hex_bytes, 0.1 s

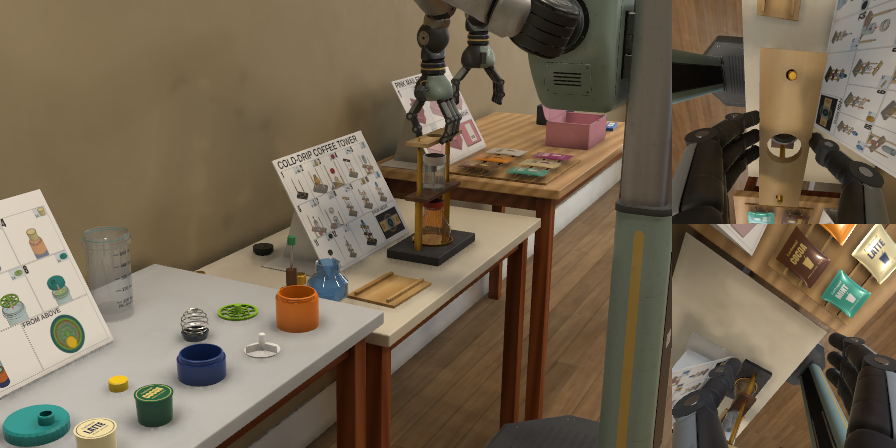R 387 402 2550, 1 100 -1, 99 0 15, 100, tips 0 -59 145, 23 58 147, 0 58 147, -23 57 147. L 231 435 2199, 2 100 -2, -86 3 50, 53, tips 0 37 145, 23 -34 147, 0 -34 147, -23 -34 147. Base. Camera 732, 0 29 96, 100 1 0

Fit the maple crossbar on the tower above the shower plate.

80080080080080080034080080080080080080080080080080080080080180C81D800800800B28800800800800800800800800800800800800800800800
